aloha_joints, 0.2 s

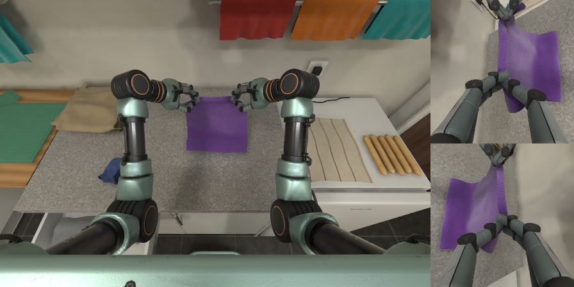R joints 24 -8 105 24 -91 -2, 616 -72 369, 52 54 -66, 79 0 62, 0, tips 0 -7 146, 12 -2 145, -12 7 147. L joints 24 -8 104 26 -91 -2, 617 71 365, 51 -55 -66, -78 1 -62, 0, tips 0 6 146, 12 3 145, -12 -7 147. Torso joints 840. Base. Head 0 56. Camera 126 0 829, 55 0 -83, 0 -100 0
[0.415, -0.133, 1.815, 0.459, -1.581, -0.040, 0.00, 0.000, 0.006, 0.146, 0.012, 0.003, 0.145, -0.012, -0.007, 0.147, 0.414, -0.148, 1.833, 0.427, -1.592, -0.027, 0.00, 0.000, -0.007, 0.146, 0.012, -0.002, 0.145, -0.012, 0.007, 0.147, 0.840, 0.000, 0.000, 0.000, 0.000, 0.980]

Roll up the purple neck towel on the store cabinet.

[0.413, -0.134, 1.810, 0.457, -1.574, -0.043, 0.00, 0.000, -0.011, 0.136, 0.012, 0.012, 0.141, -0.012, 0.007, 0.141, 0.414, -0.146, 1.827, 0.426, -1.586, -0.029, 0.00, 0.000, 0.010, 0.137, 0.012, -0.011, 0.140, -0.012, -0.007, 0.140, 0.840, 0.000, 0.000, 0.000, 0.000, 0.979]
